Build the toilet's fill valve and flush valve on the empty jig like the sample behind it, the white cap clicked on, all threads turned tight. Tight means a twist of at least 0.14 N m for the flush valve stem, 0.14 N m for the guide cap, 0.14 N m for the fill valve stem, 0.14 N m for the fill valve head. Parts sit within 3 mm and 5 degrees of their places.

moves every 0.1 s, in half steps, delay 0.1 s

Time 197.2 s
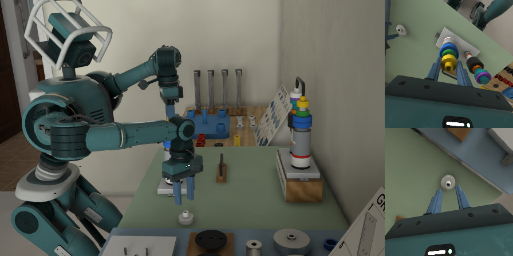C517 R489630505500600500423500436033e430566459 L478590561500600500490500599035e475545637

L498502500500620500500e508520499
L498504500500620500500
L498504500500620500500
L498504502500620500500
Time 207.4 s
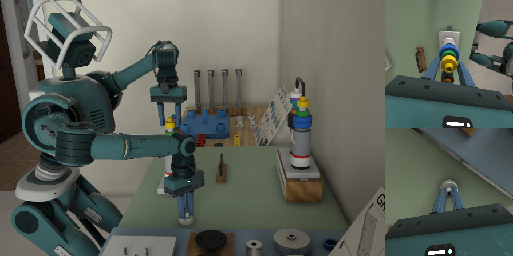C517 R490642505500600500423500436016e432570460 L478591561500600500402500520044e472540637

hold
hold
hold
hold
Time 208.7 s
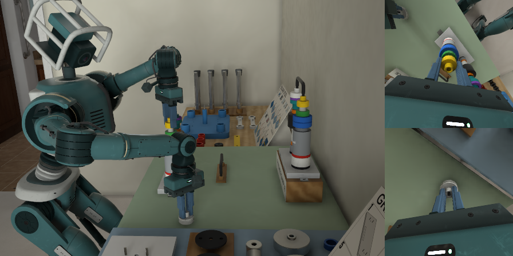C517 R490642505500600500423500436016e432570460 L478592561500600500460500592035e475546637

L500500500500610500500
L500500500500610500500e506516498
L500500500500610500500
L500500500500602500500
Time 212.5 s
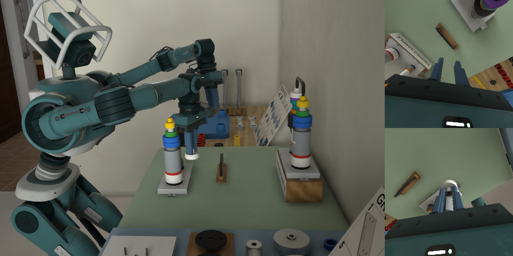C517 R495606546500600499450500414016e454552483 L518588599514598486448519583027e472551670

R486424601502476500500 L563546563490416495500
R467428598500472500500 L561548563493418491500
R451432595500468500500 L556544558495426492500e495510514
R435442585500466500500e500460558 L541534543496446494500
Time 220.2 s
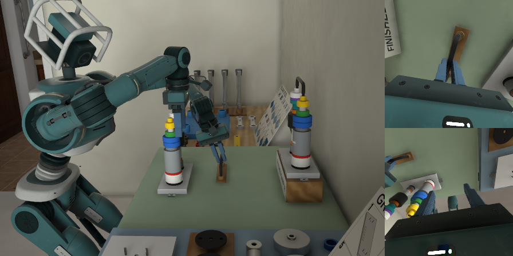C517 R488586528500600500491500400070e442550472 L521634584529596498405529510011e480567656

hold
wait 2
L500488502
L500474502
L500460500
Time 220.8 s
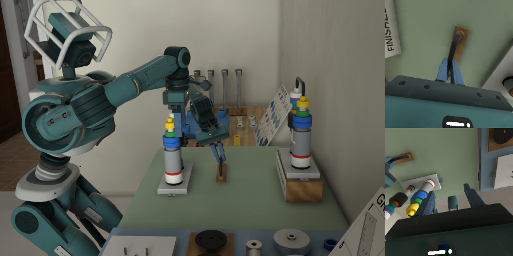C517 R488586528500600500491500400070e442550472 L521633584529596498405529510010e479566656

L498450500
L490426499
L482400499500498500500
L470386498
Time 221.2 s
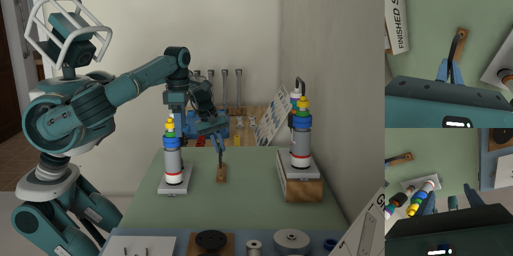C517 R488586528500600500491500400070e442550472 L520622584529596498405529510010e478561657

L460384497
L452386496
L444388496
L434394495e472440504
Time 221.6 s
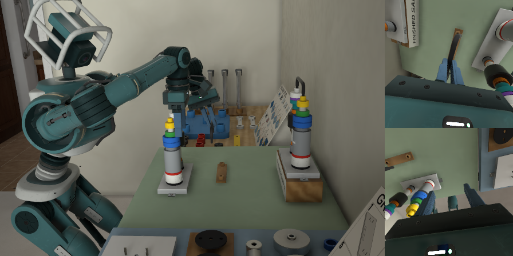C517 R488586528500600500491500400070e442550472 L512597584530595498405530509010e475549658

L428398497498500500500e470440504
L428402497
L436410499
L452432498
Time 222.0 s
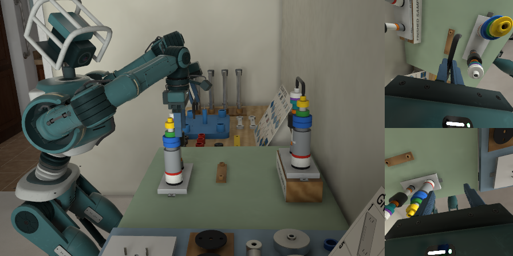C517 R488586528500600500491500400070e442550472 L498575583530595497405530509010e469537659

L470456498
L486482499
hold
hold
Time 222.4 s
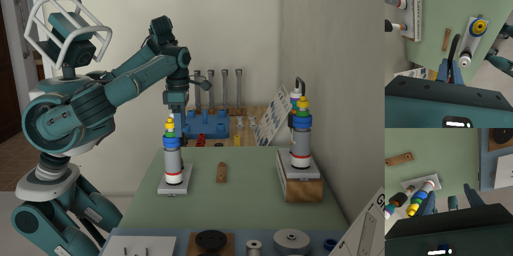C517 R488586528500600500491500400070e442550472 L490565583530595497405530509010e465532658

hold
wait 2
L489500491
L473502480
R500500500 L458512471
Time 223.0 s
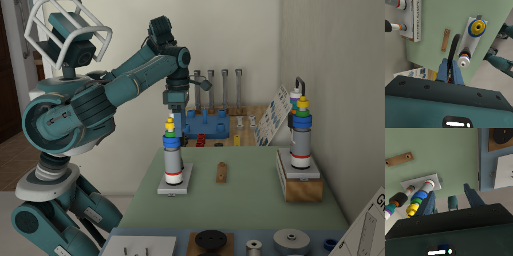C517 R488586529500600500491500400070e442550472 L489565582530595497405530509010e465532657

L454522466500502500500
L466530475
L483534487
L494534498500500502500
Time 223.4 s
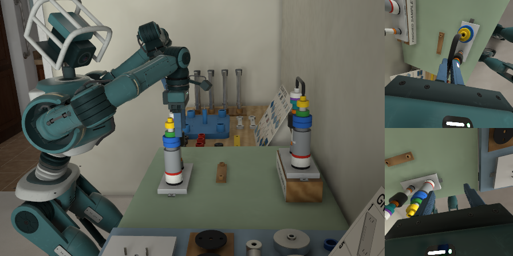C517 R488586528500600500491500400070e442550472 L481570576530595497405530510010e466531653

L498530500
L500526500
L500522500
L500512500
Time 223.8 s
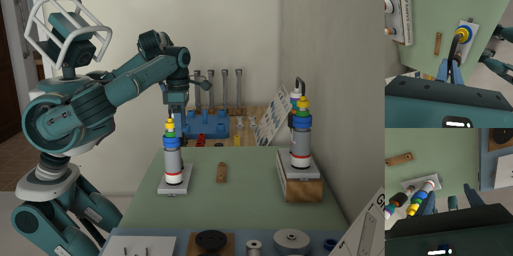C517 R488586528500600500491500400070e442550472 L480576576529596497405529509010e467533653

L500504500
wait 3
L500500500500500500517
hold
hold
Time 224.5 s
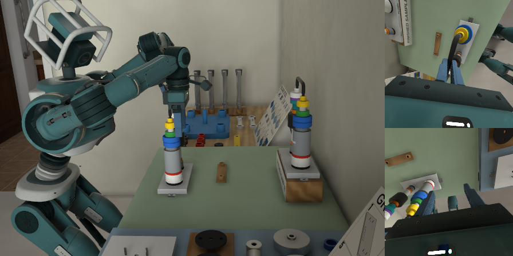C517 R488586528500600500491500400070e442550472 L480577576529596497405529509010e468534653

hold
hold
hold
L500492500500500500540
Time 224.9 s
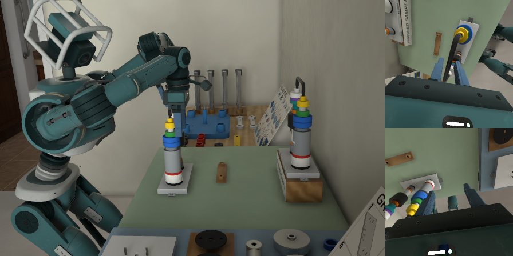C517 R488586528500600500491500400070e442550472 L480577576529596497405529509027e468534653

L498476500500500500540e490486501
L492466505498498502538
L487466515498496506500
L479474541495492510500
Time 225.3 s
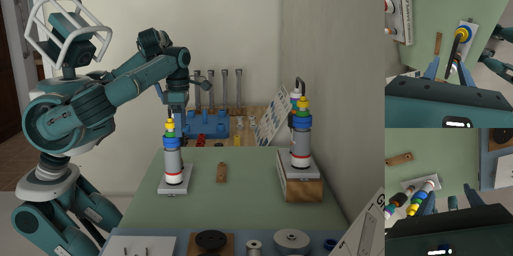C517 R488586528500600500491500400070e442550472 L479573576529596497405529509050e466532653

L466484574495488514500
L456498599497484516500
L452514611499480516500
L451532613501478518500e464530602
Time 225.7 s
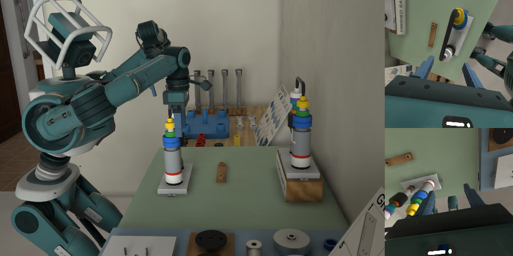C517 R488586529500600500491500400070e442550472 L473569590521598496402521500070e463533667

L452548611503474518500
L452556605505474518500
L453558597503476518500
L458550579501480516500
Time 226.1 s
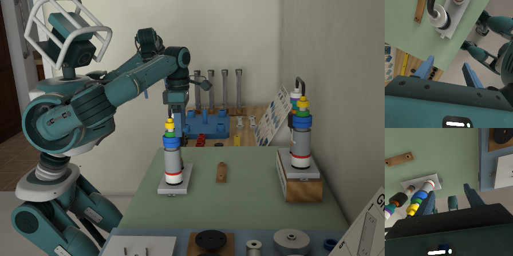C517 R488586529500600500491500400070e442550472 L463578614509600499402509483070e455541688

L470534556501486512500
L484518531501494508500
L493508512502498504500
hold
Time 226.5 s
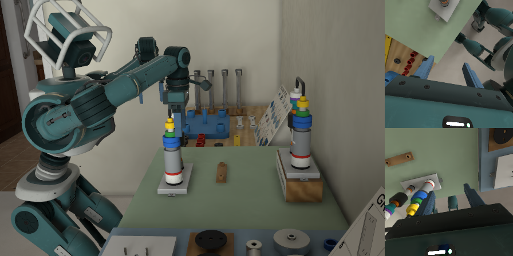C517 R488586529500600500491500400070e442550472 L456586626500600500404500472070e448550699

L500500500
hold
hold
hold
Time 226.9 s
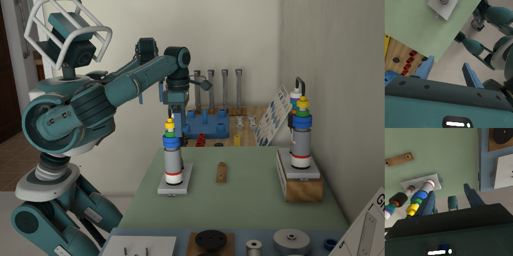C517 R488586528500600500491500400070e442550472 L456586627500600500404500472070e447550700

hold
hold
hold
hold
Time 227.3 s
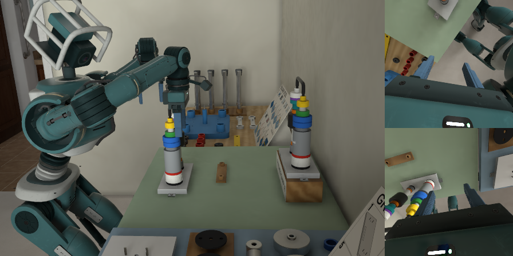C517 R488586528500600500491500400070e442550472 L456586627500600500404500472070e447550700

hold
hold
hold
hold
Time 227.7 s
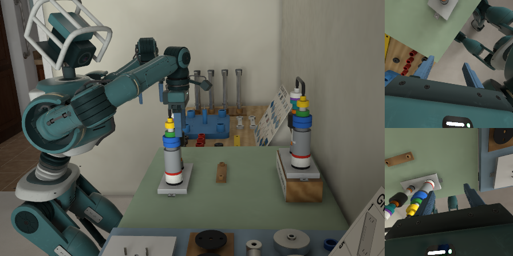C517 R488586528500600500491500400070e442550472 L456586627500600500404500472070e447550700

done
